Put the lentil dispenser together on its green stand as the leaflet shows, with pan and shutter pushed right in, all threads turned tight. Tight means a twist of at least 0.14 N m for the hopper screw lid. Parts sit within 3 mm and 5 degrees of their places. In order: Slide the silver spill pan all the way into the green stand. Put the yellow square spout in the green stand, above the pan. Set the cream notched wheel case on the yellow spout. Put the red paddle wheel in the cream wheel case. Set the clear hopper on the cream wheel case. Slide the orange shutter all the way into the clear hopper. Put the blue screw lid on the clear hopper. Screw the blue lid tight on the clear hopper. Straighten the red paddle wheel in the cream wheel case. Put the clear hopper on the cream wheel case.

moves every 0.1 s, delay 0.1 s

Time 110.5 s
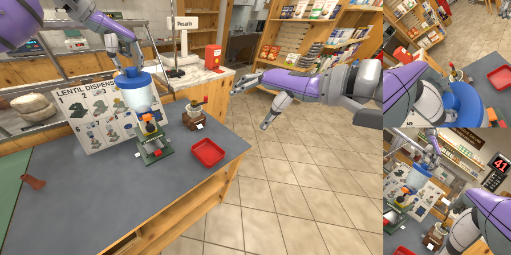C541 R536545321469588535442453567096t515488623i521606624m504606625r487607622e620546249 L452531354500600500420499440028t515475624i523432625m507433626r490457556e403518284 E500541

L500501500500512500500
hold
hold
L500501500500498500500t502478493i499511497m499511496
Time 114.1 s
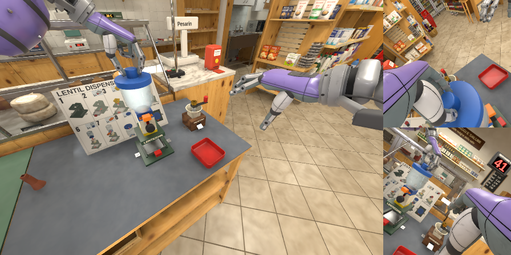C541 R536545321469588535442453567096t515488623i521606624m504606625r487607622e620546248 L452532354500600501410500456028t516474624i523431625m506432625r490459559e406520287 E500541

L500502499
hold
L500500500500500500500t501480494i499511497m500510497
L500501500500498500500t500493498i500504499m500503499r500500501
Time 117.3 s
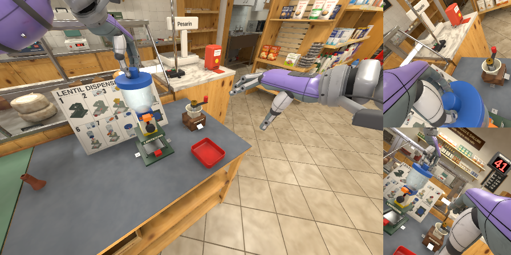C541 R536545321469588535442453567096t515488623i521606624m504606625r487607622e620546249 L452532354500600500483500402028t515476624i524432625m506434625r490460563e401517282 E500541

L500502501500553500500t502473491r500500497
L501502500500552500500i498516495r500499497
L501502500500549500500m500511496
L500502500500531500500
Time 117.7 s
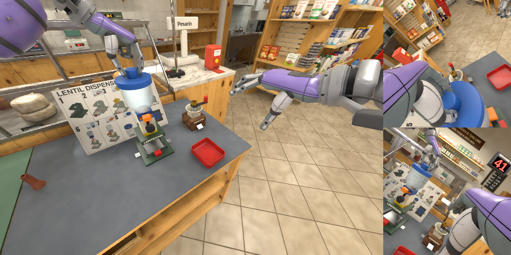C541 R536546321469588535442453567096t515488623i521606624m504606625r487607622e620546249 L452532354500600500419500441027t515475624i525432626m506434624r490459559e404521285 E500541

L500502500500511500500t503474491r500499498
hold
hold
L500501500500498501500t503480495i498512497m499508497r500499499
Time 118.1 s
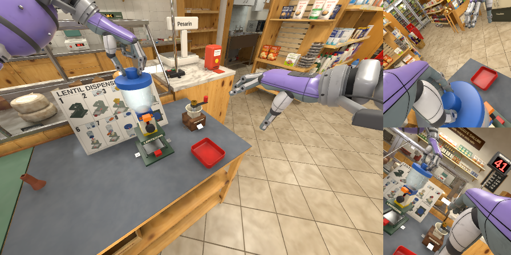C541 R536546321469588535442453567096t515488623i521606624m504606625r487607622e620546249 L452532354501600500406501466027t515475624i525432625m506434625r490458557e409521289 E500541

L500501500499495501500t501493499i499504499m500503499r500500501
L499501500499485501500t500501500i500499500m500499500
L499501500500473501500i500498500
L499500499500460501500t501501500i500498500m500498500
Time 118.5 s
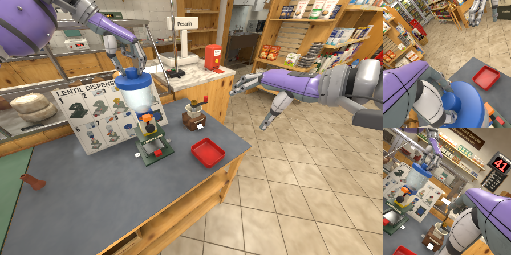C541 R536546321469588535442453567096t515488623i521606624m504606625r487607622e620546248 L452532354500600500410500457029t514477624i525432625m506433625r490458557e407521288 E500541

L500500499500451500500t501501500i500497500m500498500
L500499500500447500500t501504500i500495500m500495500r500501501e489491490
L500499500500447500500t501504500i499496500m500495500r500502504
L501498500500448500500t501502500i499498500r500501505
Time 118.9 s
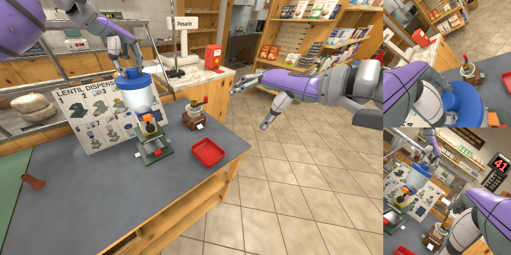C541 R536546321469588535442453567096t515488623i521606624m504606625r487607622e620546249 L452533354500600499457499410035t514479624i525428626m506430625r490458558e400520282 E500541

L501499500500447500500r500501506e518483510
L500499501500446500500r500500505
L500499500500450500500e528479513
L501499500501469501500
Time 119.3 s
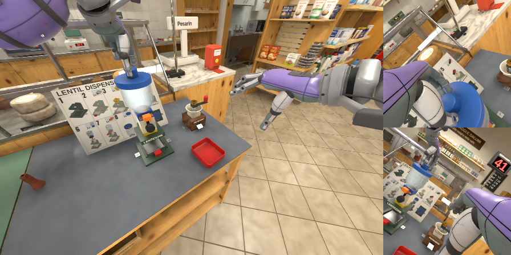C541 R536545321469588535442453567096t515488623i521606624m504606625r487607622e620546249 L452532354500600500533499406040t515481624i524426626m506426625r490460564e407513286 E500541

L500499500500489501500
hold
hold
Lt500498501i500504500m500502501
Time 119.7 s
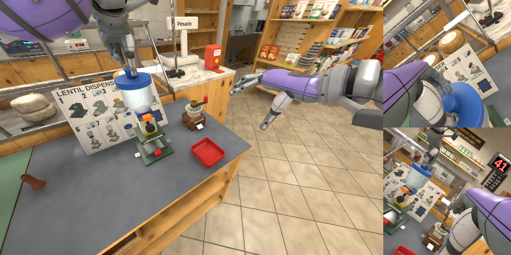C541 R536546321469588535442453567096t515488623i521606624m504606625r487607622e620546249 L452532354500600500558500419040t515481624i524426626m506426625r490459566e412510288 E500541

L500500500500502500500t500496501i500506500m500504501
L500501500500503500500t500496500m500505500
L500501500500504500500t500494500i500506500m500506500
L500501500500506500500t500499500i500506500m500506500
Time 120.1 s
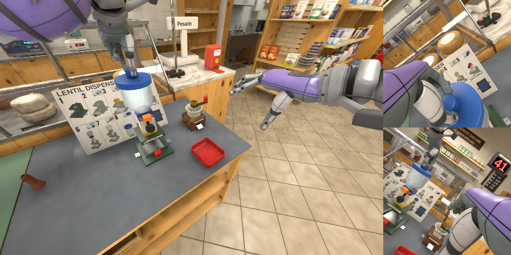C541 R536546321469588535442453567096t515488623i521606624m504606625r487607622e620546249 L452532354500600500556500417033t515478625i524431626m506429626r490459566e411510288 E500541

L499501500500515500500i500501500m500505500
L499502500500526500500t500493499i499503499m500502499
L500502500500538499500t500480495i498508497m500506497r500500498
L500501500499548499500t501470491i498513496m499510495r500500497
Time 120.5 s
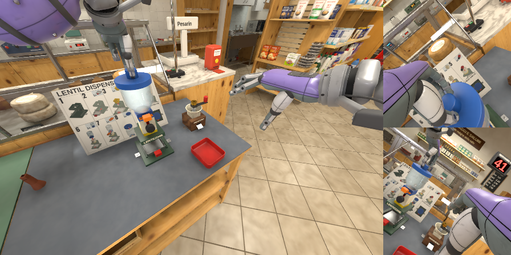C541 R536546321469588535442453567096t515488623i521606624m504606625r487607622e620546248 L452532354500600500537500407031t516479625i524433626m506434626r490459566e407512285 E500541

L500501500500552500500t502470490i498515496m499512495
L499501500500552500500t501470490i498516495m500513495r500500497
L499501500500552499500r500500497
L500502500500551499500t501471490m500513495
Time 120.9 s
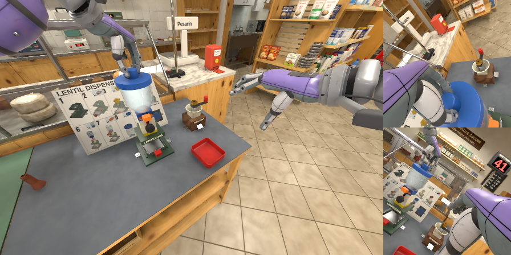C541 R536546321469588535442453567096t515488623i521606624m504606625r487607622e620546248 L452532354499600500464499407027t516476624i524433626m506434625r490459563e400519282 E500541

L500502500500553500500r500500497
L500502501500548500500
L500502501500532500500
L500502500r500499498
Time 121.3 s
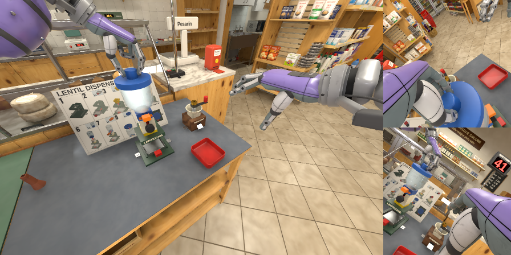C541 R536546321469588535442453567096t515488623i521606624m504606625r487607622e620546249 L452532354500600500410500456027t516475624i524433625m506434625r490459559e406521287 E500541

hold
hold
L500501500500498500500t501478494i498512497m500510497
L500501500499495500500t500492498i499504499m500503499
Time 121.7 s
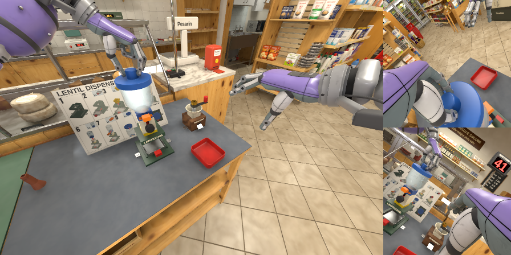C541 R536546321469588535442453567096t515488623i521606624m504606625r487607622e620546249 L452532354501600500406501466027t515475624i524433625m506433625r490458557e409521289 E500541

L499501500499485501500t500501500i500499500m500499500r500500501
L499501500500473501500i500499500
L499500500500460501500t501502500i500498500m500499500
L500500500500452500500t501502500i500498500m500498500
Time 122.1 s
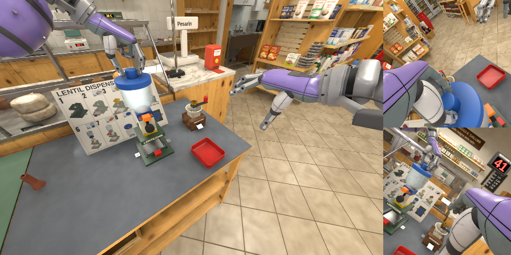C541 R536546321469588535442453567096t515488623i521606624m504606625r487607622e620546248 L452532354500600500416500446031t514478624i525432626m506432625r490458558e404522286 E500541

L500499500500448500500t501505500i500494500m500495500r500501501e490491491
L501499500500446500500t500503500m500494500r500501504
L501499500500447500500t500501500i499497500m500497500r500501506
L501499500500447500500r500501506e518483510
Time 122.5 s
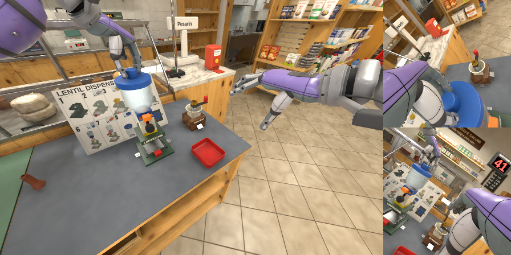C541 R536546321469588535442453567096t515488623i521606624m504606625r487607622e620546249 L452532354500600500475499403040t515481624i525427626m506427625r490459559e400519282 E500541

L500499501500448500500
L501499500500451500500r500500502e528478513
L501499500500468500500
Lr500500501
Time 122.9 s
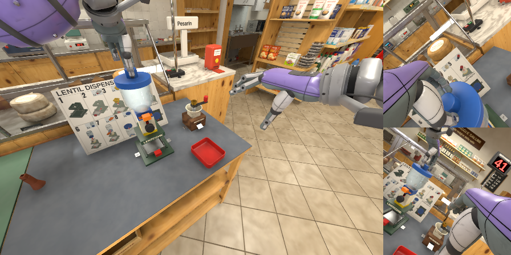C541 R536545321469588535442453567096t515488623i521606624m504606625r487607622e620546249 L452532354501600500549500413040t515481624i524426626m506426625r490460565e410511287 E500541

hold
hold
Lt500497500i500504500m500503500
L501500500500502500500t500495500i500506500m500505500
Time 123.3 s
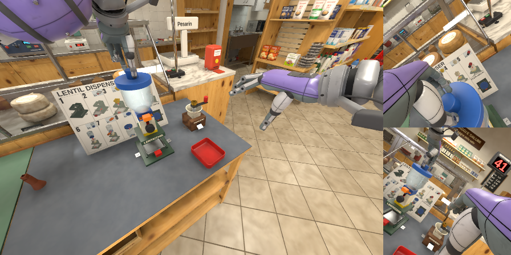C541 R536546321469588535442453567096t515488623i521606624m504606625r487607622e620546248 L452532354500600500558500418040t515481624i524426626m506426625r490460566e412510288 E500541

L500500500500503500500t500495500i500506500m500505500
L499500500500504500500t500495500i500506500m500505500
L500501500500506500500t499500500i500502500m500502500
L500501500500515500500t500490497i499506498m500504498r500500499
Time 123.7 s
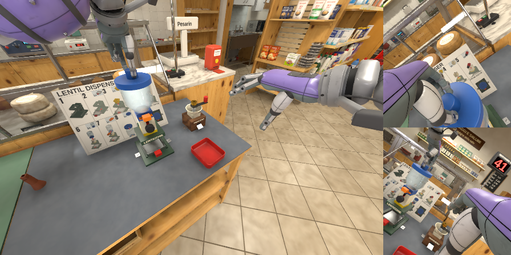C541 R536546321469588535442453567096t515488623i521606624m504606625r487607622e620546248 L452532354500600500554500416031t516477625i524432626m506431626r490460566e411510287 E500541

L500502499500526500500t501479494i499510497m500509496r500500497
L499502499500538500500t502470490i498514495m500513495
L499501500500547500500t502472491r500500497
L499501500500552500500t501472491i498515496r500500497
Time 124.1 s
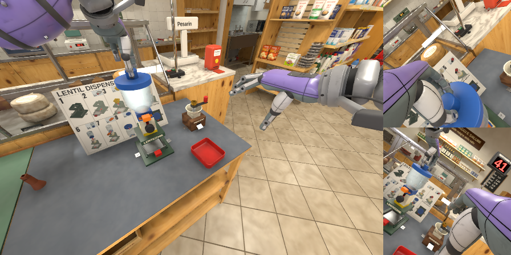C541 R536546321469588535442453567096t515488623i521606624m504606625r487607622e620546248 L452532354500600500521500402028t516475624i524433625m506432625r490460564e404514284 E500541

L499502500500553499500i498514496
L499502501499552499500r500500497
L500502501499552500500
L500502501500552500500r500499497
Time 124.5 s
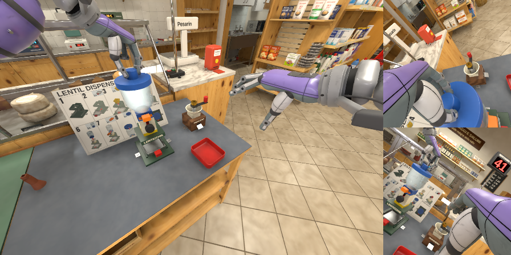C541 R536546321469588535442453567096t515488623i521606624m504606625r487607622e620546249 L452532354500600500447499415028t516475624i524433625m506432625r490460560e400520282 E500541

L500502501500549499500
L500502500500531499500
Lr500499498
hold
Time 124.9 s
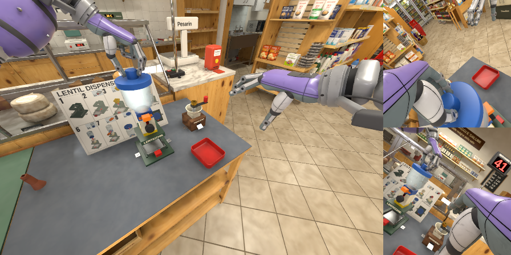C541 R536546321469588535442453567096t515488623i521606624m504606625r487607622e620546248 L452533354500600500407500464028t516475624i524433625m506432625r490459558e408521288 E500541

hold
L500501501500498500500t500479494i498511497m500510497r500499500
L500501501499495500500t500493498i499504499m500503499r500500501
L500501501499485500500t500501500i500499500m500499500
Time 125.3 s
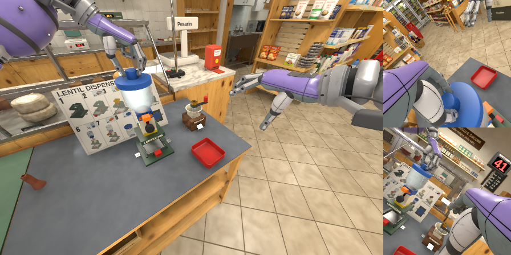C541 R536546321469588535442453567096t515488623i521606624m504606625r487607622e620546249 L452533354500600501406500465028t516475624i524433625m506432625r490458556e408521288 E500541

L500501501500473500500i500498500m500499500
L499500500500460500500t501501500i500498500m500498500
L499500500500452500500t501502500i500498500m500498500
L500499500500448500500t501504500i500496500m500496500e490490491
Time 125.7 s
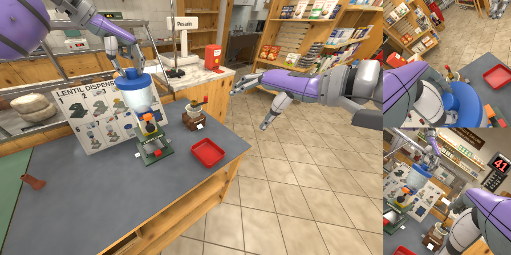C541 R536546321469588535442453567096t515488623i521606624m504606625r487607622e620546248 L452533354500600500426500433032t515477624i524431626m506430625r490458557e402522284 E500541

L501499500500447500500i500496500
L501499500500447500500t500502500m500498500
L501500501500447500500i500498500m500500499r500501501
L501499501500446500500t499500500i500499500m500501500r500501505e525483514
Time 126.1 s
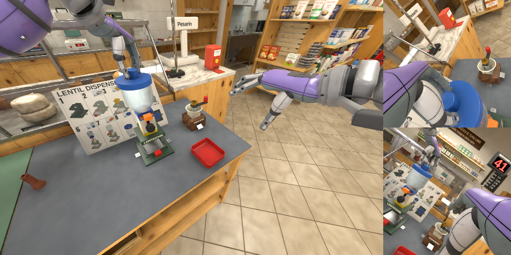C541 R536546321469588535442453567096t515488623i521606624m504606625r487607622e620546249 L452533354500600500493500400040t516481624i524426626m506426625r490458557e402518283 E500541

L501499500500450500500i499500500r500501505e529475513
L501499500500468500500i500501500m500500501r500501506
Lr500500505
L499500500500498500500
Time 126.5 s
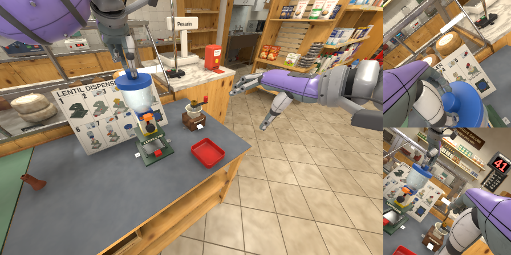C541 R536546321469588535442453567096t515488623i521606624m504606625r487607622e620546248 L452532354500600500557500418040t515481624i524426626m506427625r490460562e411510288 E500541

Lr500500502
hold
Lt500498501i500504500m500504500
L500500500500502500500t500495501i500506500m500506500
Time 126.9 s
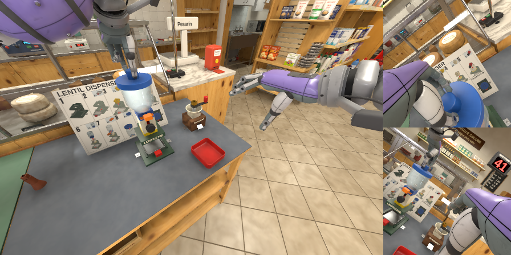C541 R536546321469588535442453567096t515488623i521606624m504606625r487607622e620546248 L452532354500600500558500419039t515481624i524426626m506426626r490460566e412510288 E500541

L500500500500504500500t500495500i500506500
L500501500500504500500t500494500i500506500m500506500
L500501500500506500500t500498499i499502499m500501499
L500501500500515500500t500487497i499506498m500506498r500500499
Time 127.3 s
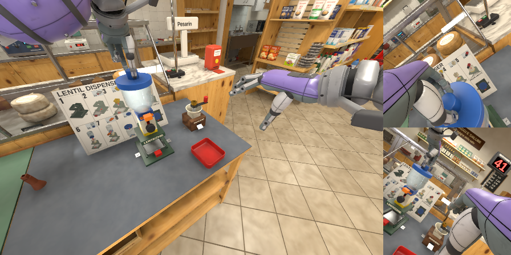C541 R536546321469588535442453567096t515488623i521606624m504606625r487607622e620546248 L452532354500600500555500416031t516477625i524431626m506432626r490460566e411511288 E500541

L501502500499525500500t501476493i498511497m499510496r500500497
L500501499499535500500t502470490i498515496m499514495
L500501499500539499500r500500497
L500501500500535499500i498515496r500500497
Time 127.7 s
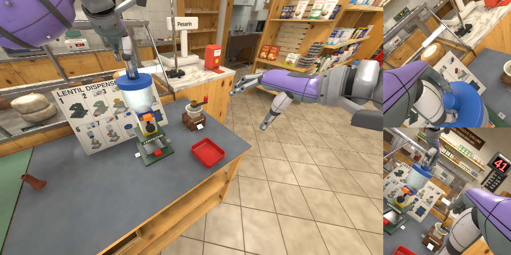C541 R536546321469588535442453567096t515488623i521606624m504606625r487607622e620546248 L452533354500600499523500403028t516475624i524432625m506433625r490460564e405514285 E500541

L500501500500528500500
L500502500500524500500t501472491r500500497
L500502500500524500500
L500502500500524500500r500499497
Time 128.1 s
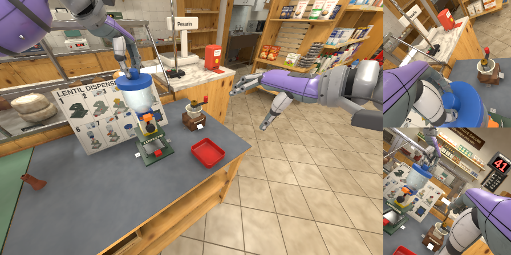C541 R536546321469588535442453567096t515488623i521606624m504606625r487607622e620546248 L452533354500600500478500402027t516475624i524432625m505433625r490460560e400518282 E500541

L500502500500523500500
L500502500499523500500
L500502500499523500500r500499498
L500502500499524500500
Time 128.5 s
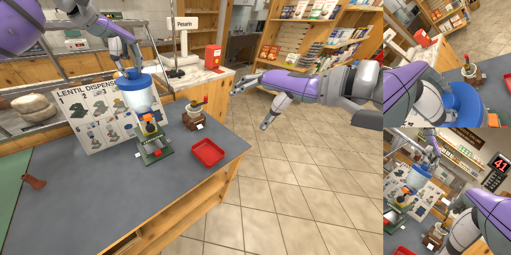C541 R536546321469588535442453567096t515488623i521606624m504606625r487607622e620546248 L452533354500600500446500416027t516475624i524432625m505433625r490459558e400521282 E500541

L500502500499523500500
L500502500500523500500r499499499
L501502499500524500500
L501502499499524500500
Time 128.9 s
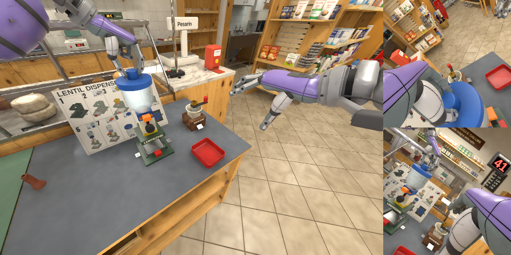C541 R536546321469588535442453567096t515488623i521606624m504606625r487607622e620546248 L452533354500600500421501439027t517475624i524432626m505433625r490458556e403522285 E500541

L501502500499522501500t497472490
L501502500500514501500
hold
L501502499499502500500
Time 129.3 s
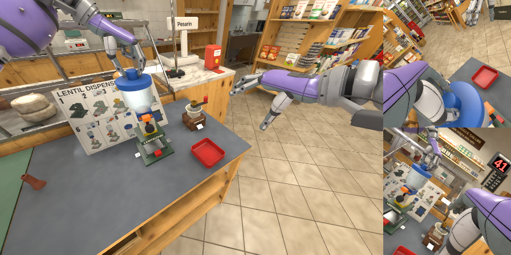C541 R536546321469588535442453567096t515488623i521606624m504606625r487607622e620546248 L452533354500600501406500465027t519475624i523432626m505434625r489457556e408521289 E500541

L500500500500500500500t494472490i499516495m501511495
hold
hold
Lt493472490
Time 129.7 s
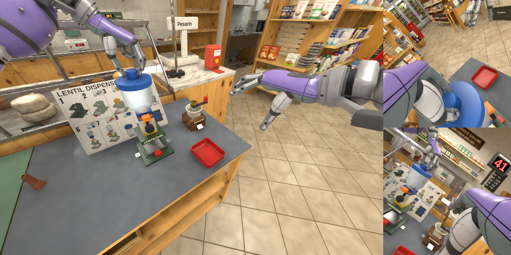C541 R536546321469588535442453567096t515488623i521606624m504606625r487607622e620546248 L452533354500600501406501465027t519475624i524432626m506434625r489457556e408522288 E500541

hold
Lt497476492i498514496m500511496
L500500500500500500500t497489497i499506498m500505498
L501500500500498500500t501500500i500499500m500501500
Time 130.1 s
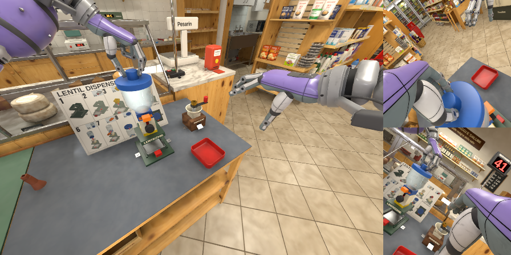C541 R536546321469588535442453567096t515488623i521606624m504606625r487607622e620546248 L452533354500600501406501465027t518475624i524432626m506434625r489457556e408521289 E500541

L501500499500497500500t500501500m500499500
L500499499500497500500t501501500i500498500m500498500
L500499499500497500500t500501500i500498500m500497500
Lt500503500i500496500m500496500
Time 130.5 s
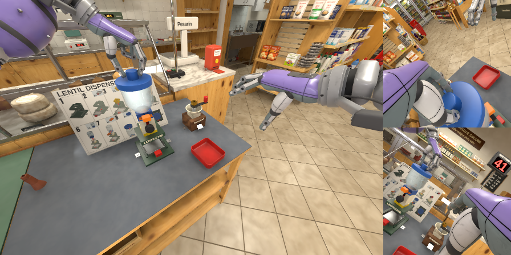C541 R536546321469588535442453567096t515488623i521606624m504606625r487607622e620546248 L452533354500600501408500461032t519478625i524430626m506432625r489457556e407522288 E500541

Lt498503500m500495500r500502504
Lt497502500r500501505
Lr500500507
Lt498498500i499501500m500501500r501501508
